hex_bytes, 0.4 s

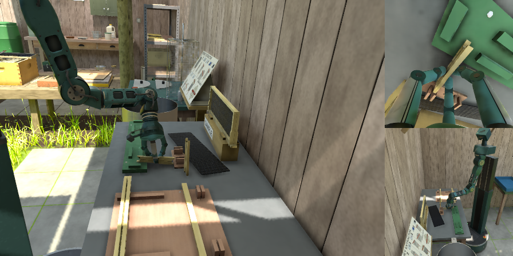R -118 529 946, 13 99 2, -15 0 99, 14, tips 0 -16 153, 12 7 153, -14 8 153. Base. Camera 554, 2 38 92, 100 -5 0

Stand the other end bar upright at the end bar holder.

8057F77DB800800800FFF8008A87B47767B87928CB78C78E800800800
